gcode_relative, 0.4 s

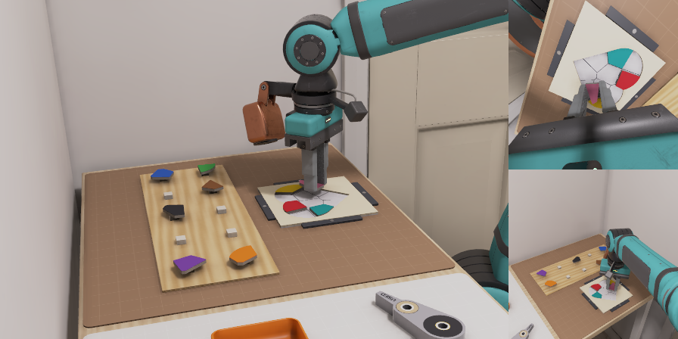R 259 -190 28, 0 1 -100, 92 40 1, 23. Camera 895 640 457, -49 -79 -36, -84 54 -5

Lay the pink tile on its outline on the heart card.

G91 G1 X-0.8 Y-0.6 Z0.5 A0.0 B0.0 C0.0 S20.1
